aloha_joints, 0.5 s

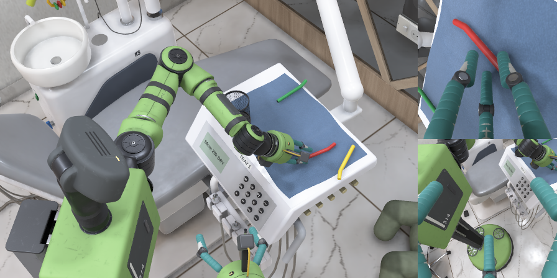R joints 77 35 -28 104 -42 89 -43, 330 -53 1421, -39 84 -37, 82 50 28, 102. L joints 80 87 -101 130 -150 69 60, 458 428 1049, 60 36 -72, 13 -93 -35, 27. Torso joints 849. Camera 478 -560 2446, -17 58 -80, 98 14 -10
[1.393, 1.522, -1.754, 2.266, -2.623, 1.200, 1.052, 0.26, 1.351, 0.604, -0.481, 1.811, -0.735, 1.550, -0.753, 1.00, 0.849]

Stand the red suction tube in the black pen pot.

[1.379, 1.525, -1.762, 2.261, -2.644, 1.180, 1.068, 0.00, 1.351, 0.604, -0.481, 1.811, -0.735, 1.550, -0.754, 1.00, 0.849]
